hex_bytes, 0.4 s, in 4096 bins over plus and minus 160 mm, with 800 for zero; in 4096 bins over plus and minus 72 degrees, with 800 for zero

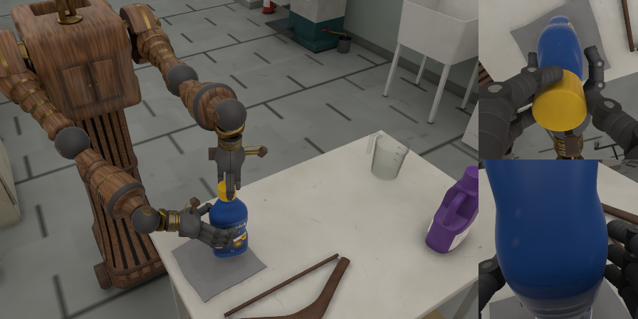R -52 888 780, 93 31 21, 22 0 -97, 83, tips 0 -50 145, 23 50 147, 0 50 147, -23 50 147. L -40 747 785, -4 100 1, 5 1 -100, 41, tips 0 31 144, 23 -5 146, 0 -27 147, -23 -23 146. Camera 1049, -1 64 77, 100 2 0

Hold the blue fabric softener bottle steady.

7FF8117EE7FF8008006988008188008007BF7FF8007BF7FF8007BF7FF7F08137FE8008007FDCB6800800800800800800800800800800800800
